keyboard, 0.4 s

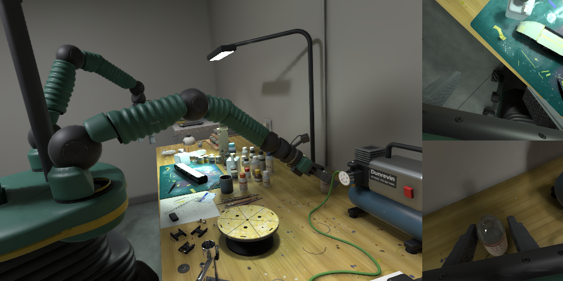R 384 360 789, 79 62 -3, -4 0 -100, 52. L -358 211 1172, 0 100 0, 69 0 -73, 110. Base. Camera 1162, -2 21 98, 99 11 0

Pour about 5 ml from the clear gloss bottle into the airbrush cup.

R> d2 f3
